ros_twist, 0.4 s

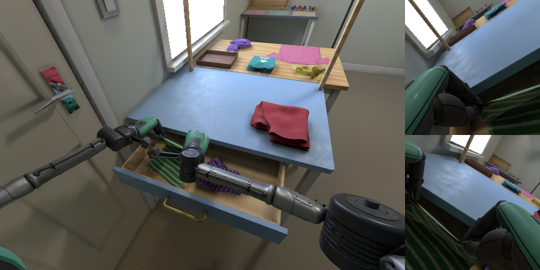R 566 188 785, 38 21 -90, 92 1 40, 0, tips 15 41 125, 20 52 126, 4 50 126, -13 47 122, -28 49 110. L 610 328 776, 38 -16 -91, -91 12 -40, 0, tips 16 -41 125, 21 -53 126, 4 -49 126, -12 -47 122, -28 -49 109. Base. Head 14 36. Camera 150 22 1277, 69 20 -69, 24 -97 -4

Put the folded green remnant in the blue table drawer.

right_twist: {linear: {x: -0.046, y: 0.010, z: -0.043}, angular: {x: 0.00, y: -0.02, z: -0.05}}
right_gripper: {position: 0.000}
right_thumb: {thumb_x: 0.000, thumb_y: 0.000, thumb_z: 0.000}
right_index: {index_x: 0.000, index_y: 0.000, index_z: 0.000}
right_middle: {middle_x: 0.000, middle_y: 0.000, middle_z: 0.000}
right_ring: {ring_x: 0.000, ring_y: 0.000, ring_z: 0.000}
right_little: {little_x: 0.000, little_y: 0.000, little_z: 0.000}
left_twist: {linear: {x: -0.033, y: 0.007, z: -0.045}, angular: {x: 0.02, y: -0.03, z: -0.02}}
left_gripper: {position: 0.000}
left_thumb: {thumb_x: 0.000, thumb_y: 0.000, thumb_z: 0.000}
left_index: {index_x: 0.000, index_y: 0.000, index_z: 0.000}
left_middle: {middle_x: 0.000, middle_y: 0.000, middle_z: 0.000}
left_ring: {ring_x: 0.000, ring_y: 0.000, ring_z: 0.000}
left_little: {little_x: 0.000, little_y: 0.000, little_z: 0.000}
cmd_vel: {linear: {x: 0.000, y: 0.000}, angular: {z: 0.000}}
head: {pan: 0.00, tilt: 0.00}
